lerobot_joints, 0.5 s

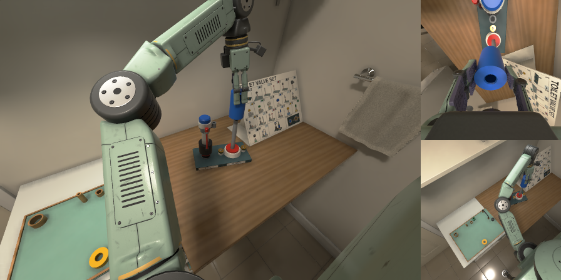R joints 4 118 77 65 63 107 35, 625 -400 1105, -7 -12 -99, 92 -40 -1, 54. Torso joints 604. Base. Camera 228 -45 1343, 65 -40 -64, -52 -85 0
{"j1.pos": 4.4, "j2.pos": 118.1, "j3.pos": 76.7, "j4.pos": 64.9, "j5.pos": 62.9, "j6.pos": 106.7, "j7.pos": 34.6, "grip.pos": 45, "t1.pos": 603.8, "forward.pos": 0.0, "left.pos": 0.0, "turn_left.pos": 0.0}

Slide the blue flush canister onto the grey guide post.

{"j1.pos": 5.0, "j2.pos": 117.0, "j3.pos": 77.7, "j4.pos": 65.1, "j5.pos": 64.1, "j6.pos": 105.0, "j7.pos": 34.9, "grip.pos": 43, "t1.pos": 603.8, "forward.pos": 0.0, "left.pos": 0.1, "turn_left.pos": 0.0}
